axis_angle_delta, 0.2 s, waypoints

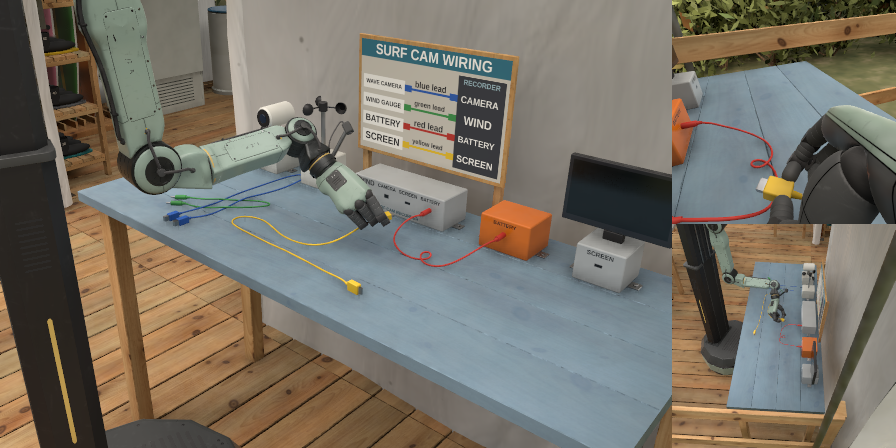R 579 -108 863, 61 -16 -78, -24 -97 1, 7, tips 22 37 128, 24 72 131, 8 54 76, -14 52 67. Base. Camera -167 -1259 1491, 43 80 -42, 88 -48 0

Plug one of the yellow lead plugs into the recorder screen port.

position: 1.7 2.3 -0.6; rotation: 0.01 0.20 0.98 12.7; gripper: 0.0; thumb: 0.1 1.0 -0.4; index: 0.2 -1.0 -0.5; middle: 0.0 0.0 0.0; ring: 0.0 0.0 0.0
base: 0.0 0.0 0.0
